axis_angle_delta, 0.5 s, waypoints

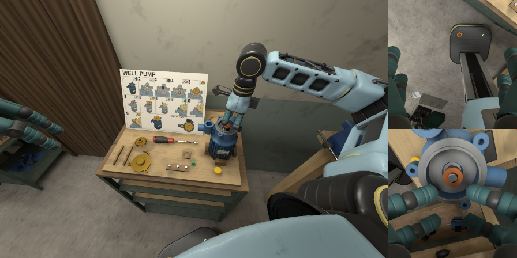R 386 -305 1027, 0 0 -100, 62 -79 0, 25, tips 19 -21 109, 19 20 110, -19 20 109, -19 -20 109. L 362 196 1205, 0 0 -100, 0 -100 0, 112, tips 19 66 131, 19 -66 131, -19 -66 131, -19 66 131. Base. Head -24 49. Camera 124 -33 1395, 60 -27 -75, -41 -91 0

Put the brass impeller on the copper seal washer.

right position: -0.1 0.0 8.2; rotation: -0.42 0.68 0.60 0.5; gripper: 2.5; thumb: 0.0 0.0 0.0; index: 0.0 0.0 0.0; middle: 0.0 0.0 0.0; ring: 0.0 0.0 0.0
left position: 0.0 0.0 0.0; rotation: -1.00 -0.06 -0.07 0.1
base: 0.0 0.0 0.0
head: 0.3 0.0
